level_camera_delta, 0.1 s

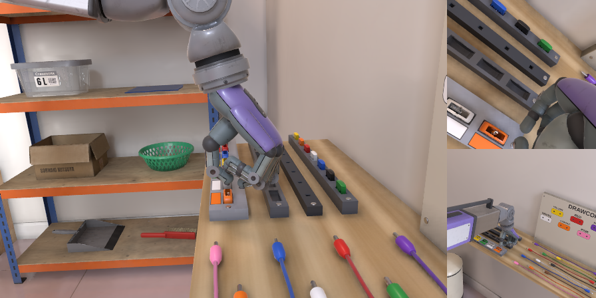R 2 175 418, -39 92 0, 92 39 -7, 0, tips 17 37 104, 19 58 103, 7 37 86, -9 31 78, -18 32 70. Base. Camera 212, -1 28 96, 100 5 0

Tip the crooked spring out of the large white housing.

R500496501499500500502t500494502i499506502m500500500r500500500l501500500 B500500500
